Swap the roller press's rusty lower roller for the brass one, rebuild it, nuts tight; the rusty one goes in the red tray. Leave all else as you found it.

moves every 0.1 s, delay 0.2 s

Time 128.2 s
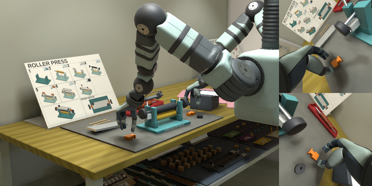C512 R559608678500600500428500569036t513515604i520564605m505564605r491534555e622506663 L488608597500600500572500431036t512485604i520436605m505437605r492466555e508508532

hold
R501499499
hold
R501500499
R501504499500499500500 L501503499
R501508499 L501508499
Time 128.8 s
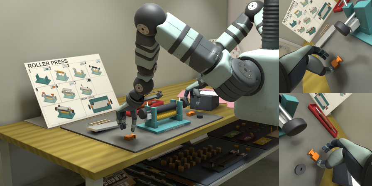C512 R559609678500600500428500569036t513515604i520564605m505564605r491534555e622506663 L488608597500600500572500431036t512485604i520436605m505437605r492466555e508508532

R501514499500499500500 L501513499500499500500
R501518499 L501516499
R501516499 L501514499
R501510499t500502500i500498500m500498500 L501510499t500499500i500501500m500501500
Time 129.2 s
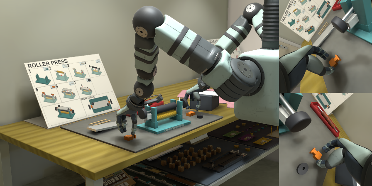C512 R559613678500600500427500568036t513515604i520564605m505564605r491534555e621508664 L488612597500600500573500431036t512485604i520436605m505437605r492466555e507510533

R501504499t500505500i500495500m500495500 L501504499t500495500i500504500m500505500
R501501499t500508500i500492500m500492500 Lt500492500i500508500m500508500
Rt500510500i500492500m500495500 Lt500489500i500510500m500510500
Rt500504500m500495500 Lt500496500i500504500m500505500
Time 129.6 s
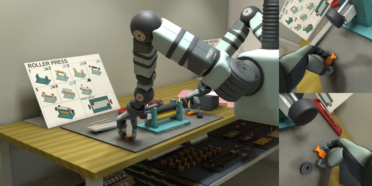C512 R559617678500600500427500568030t513518604i520561605m505560605r491534555e618511666 L488616597500600500573500431030t512482604i520439605m505440605r492466555e506513535

Rt500499500i500498500m500499500 L501500500t500500499i500499500m500501500
Rt501505499i500497499m500497499r500500499 Lt501494498i499502499m500502498
Rt501512497i499494498m500495498r500500497 Lt501487497i499505499m500505498r500500498
Rt502516495i499493497m499493497 Lt502484495i499507498m499507497
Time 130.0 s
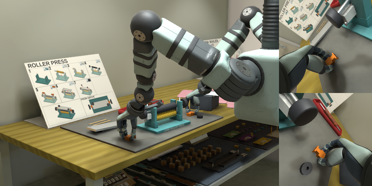C512 R559617678500600500427500568022t512521605i520556606m506556606r491534555e618512666 L488616597500600500573500431022t512479604i520443605m505444605r492466555e506513535

Ri499493498 Lt501486496r500500498
Rt501515496i499492498m499492498r500500498 Lt501486496i499508498m500508497r500500498
R501498499i499491498r500500498 L500498499r500500498
R501493499m500492497r500500498 L501493499r500500498
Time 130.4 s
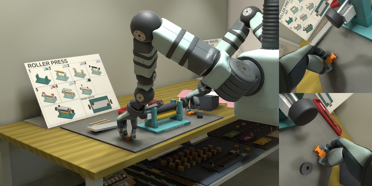C512 R559617678500600500427500568019t513524604i520556605m505555605r491534552e618512666 L488616597500600500573500431019t513476604i520444605m505445605r492466553e506513535

R501486499r500500498 L501486500i499507498r500500498
R499474497 L503474502
R497462494500501500500r500501498e511479487 L505463505500501500500r500500498
R495454489500502500500 L508455508500502500500
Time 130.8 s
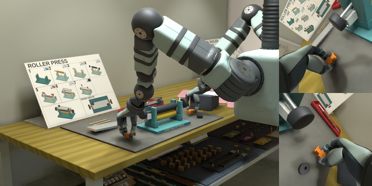C512 R559613678500600500427500568019t512523604i520554605m505554605r491534550e619510665 L488612597500600500573500431019t513476604i520444605m506445605r492466550e507511534

R492452485500503500500 L511453512500502500500e519478493
R488455480500503500500t502516495i499493498m500494498r500501499 L514456518500503500500r500499498
R484460474500503500500 L517460524500503500500
R479474467500504499500 L523473531500503500500
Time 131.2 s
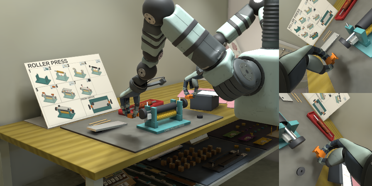C512 R556594673499600500429500571019t513523604i520554605m505554605r491535548e624499657 L492593601500600500571500429019t513476604i520444605m506445605r492466549e514501530

R475488462500504499500 L527487536500503500500
R476498465 L525499533500502500500r500499500
R480504471500502500500 L520504527
R490509483 L513508515500501500500
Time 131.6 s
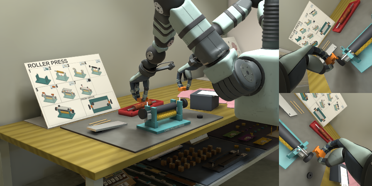C512 R546584658500600500433500574019t513523604i520555605m505555605r491536547e617491643 L502584615500600500567500426019t513476604i520444605m506445605r492465547e522495538

R497510492500500501500 L506510505
R500507497 L503507500501501500500
hold
hold
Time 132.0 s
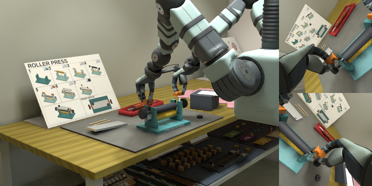C512 R542588652500600500434500575019t513523604i520555605m505555605r491536547e608492638 L506588621500600499567499425019t513476604i520444605m506445605r492464547e525495547

hold
hold
R501500502500499500500 L501500500500501500500
R500502503500497500500 L501501500500502500500
R500505502 L500503500
